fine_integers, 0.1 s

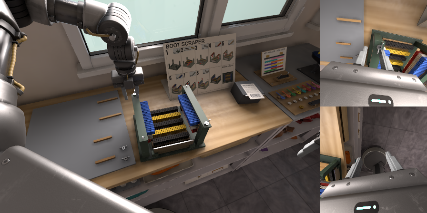R 422 -306 225, 0 0 -100, -44 -90 0, 68. L 490 308 183, 0 0 -100, 56 -83 0, 36. Base. Camera 122 29 630, 61 25 -76, 38 -93 0
42171,-30562,22518,30605,-7075,32,6808,49009,30791,18349,-30016,-9241,-75,3572,0,0,0

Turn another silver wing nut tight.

42177,-30570,22511,30603,-7076,36,6808,47689,32017,18348,-29390,-11064,-68,3572,0,0,1
